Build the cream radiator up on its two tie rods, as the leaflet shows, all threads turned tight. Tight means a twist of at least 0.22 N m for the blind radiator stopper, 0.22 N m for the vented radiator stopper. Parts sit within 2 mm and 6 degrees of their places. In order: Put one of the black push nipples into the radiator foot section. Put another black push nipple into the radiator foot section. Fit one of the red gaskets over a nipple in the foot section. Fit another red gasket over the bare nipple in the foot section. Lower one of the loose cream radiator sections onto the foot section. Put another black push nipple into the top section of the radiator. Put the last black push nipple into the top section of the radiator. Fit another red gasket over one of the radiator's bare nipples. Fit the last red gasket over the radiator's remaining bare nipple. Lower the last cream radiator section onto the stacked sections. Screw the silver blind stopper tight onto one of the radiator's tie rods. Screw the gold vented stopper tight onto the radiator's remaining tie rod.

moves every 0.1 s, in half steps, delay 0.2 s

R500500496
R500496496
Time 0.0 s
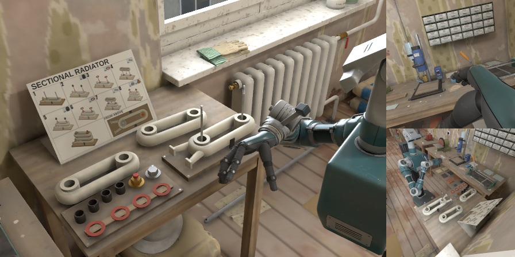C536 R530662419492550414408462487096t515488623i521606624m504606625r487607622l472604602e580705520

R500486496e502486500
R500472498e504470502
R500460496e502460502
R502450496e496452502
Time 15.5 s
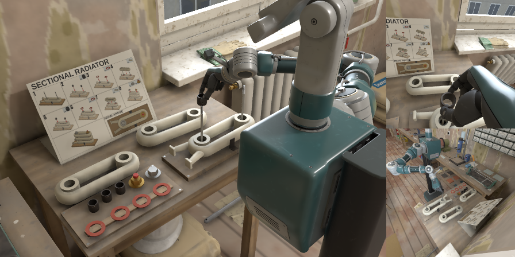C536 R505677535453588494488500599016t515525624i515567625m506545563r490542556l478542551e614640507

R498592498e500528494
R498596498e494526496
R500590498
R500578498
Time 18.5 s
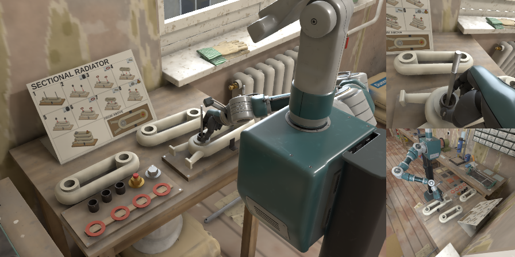C536 R505716536453588494488500599019t514523624i515569625m506545563r490543556l478542551e612655505

R500418498t501490500i500511500m500499506r500497503l501498503e509462509
R498398498i500510500m500498507r500498506l501498506
R496392494m500500506r500499505l500499504
R485398485m500500505r500499504l500500502
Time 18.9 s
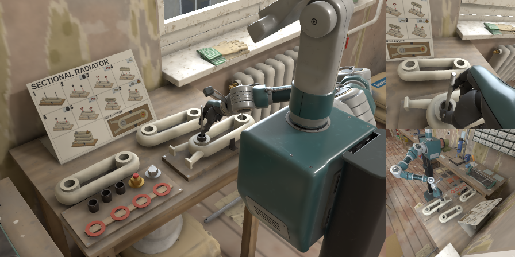C536 R505705536452588494488500599026t514518624i515575626m506544566r490542558l478541552e613650506

R468418474500498500500m500501504r500499503l500500502
R445472456500496500500r500500502
R428524443500494500500r500500502e435526517
R418548436500494498500l501500501e423536514
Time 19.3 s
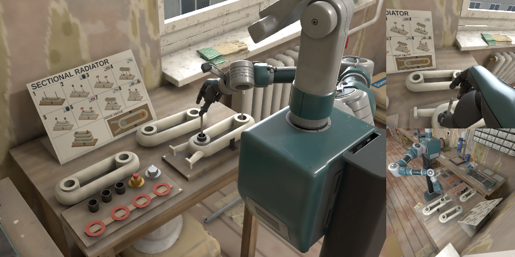C536 R502684533452588494488500599035t515512624i515581625m506543573r490540564l478540557e611644508

R416544436500494500500r500500501e417542508
R415542432500494500500l501500501e414542504
R417538432500494500500l500499501e414538500
R415536432e410538494
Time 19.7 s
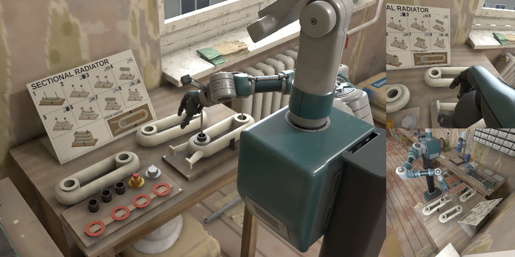C536 R486691521453588492484500599035t515512624i515581625m506544574r490540566l479540559e595651511

R415536434500496500500e409540485
R415536434502494500500e409534481
R417536434502494500500e412532476
R417536432500494500500e412530470
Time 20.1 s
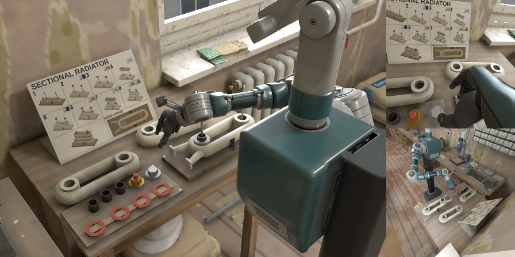C536 R468699507454588490480500598035t515512624i515581625m506544574r490540566l478539559e576659509

R415536432500494500500e412528464
R415536434500494500500e413524460
R417536434500496500500e415520454
R417536432500496500500e418518448
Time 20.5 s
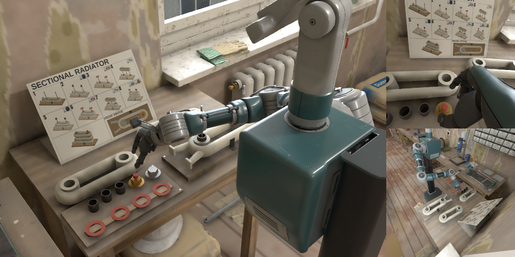C536 R450707493454588488476500597035t515512624i515581625m506544574r490540566l478539560e557666503

R417536432500494502500e420516444
R422534438500494502500e426512443
R432530445500496500500e436508445
R449520458502498500500e449504454
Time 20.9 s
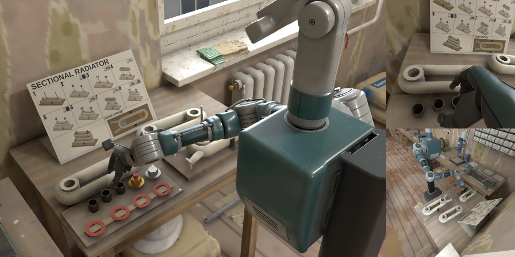C536 R432715479455588486472500596035t515512624i515581625m506544574r490540566l478539560e539670492

R466514471502498500500
R483506487
hold
hold
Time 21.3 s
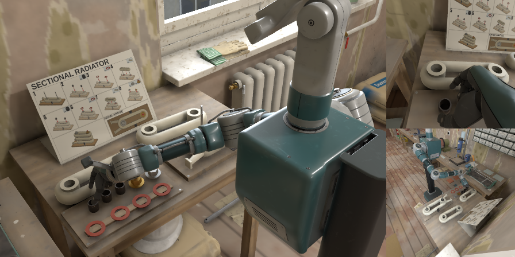C536 R421720470455588486470500595035t515512624i515581625m506544574r490540566l478539560e528671482

R502500498
hold
hold
R502510502
R502524506
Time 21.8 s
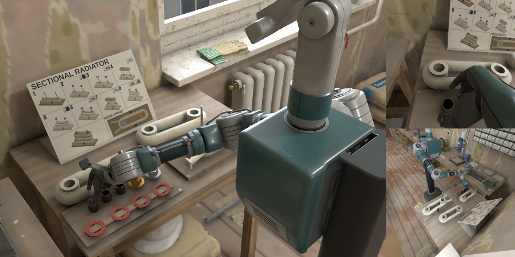C536 R420720469455588486469500595035t515512624i515581625m506544574r490540566l478539560e528671481

R502534506
R500534504
R500532502
R500526500
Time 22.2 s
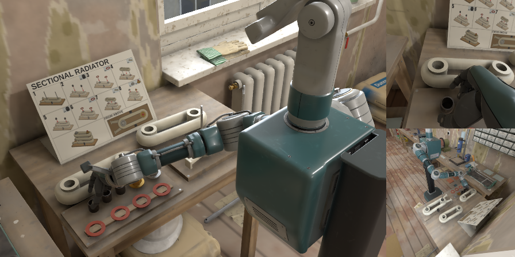C536 R420725470455588486469500595035t515512624i515581625m506544574r490540566l478539560e528673480

R502514498
R502504498
hold
hold
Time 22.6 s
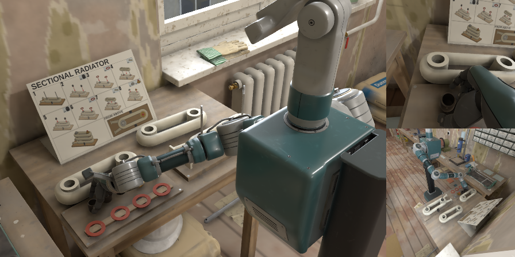C536 R420730471455588486469500595035t515512624i515581625m506544574r490540566l478539560e528675478

hold
hold
R500500500
hold
R500498500
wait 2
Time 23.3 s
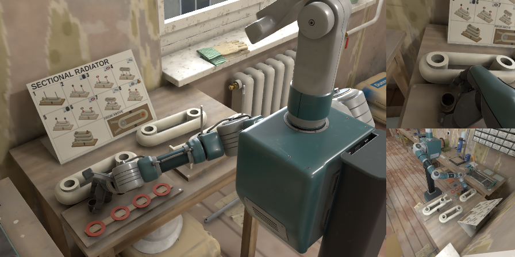C536 R420730471455588486469500595035t515512624i515581625m506544574r490540566l478539560e528675478

Rt500503500i500497500
Rt500505500i500495500
Rt500505500i500495500
Rt500504500i500495500
Rt500504500i500495500
Rt500504500i500495500
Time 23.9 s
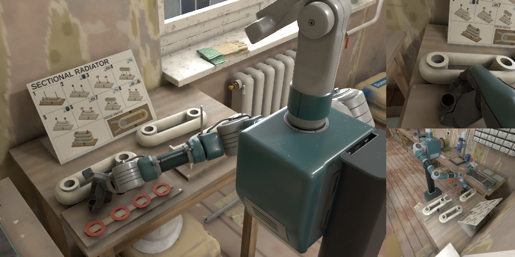C536 R420730471455588486469500595029t515516624i515577626m506544574r490540566l478539560e528675479

Rt500504500i500494500
Rt500504500i500494500
Rt500504500i500494500
Rt500504500i500494500
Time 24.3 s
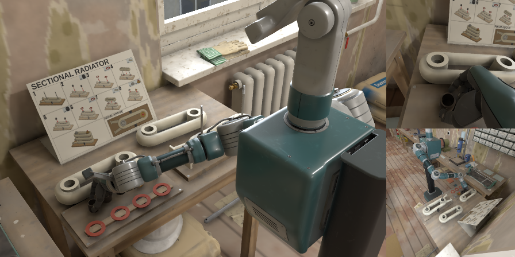C536 R420730471455588486469500595022t515520624i515571626m506544574r490540566l478539560e528675479

Rt500502500i500497499
Rt500507499i501492498m500500498r500501499l501501499
R502500498t501513497i502487496m500500497r500500497l501500497
Rt501515496i502486496m500500497l501500497
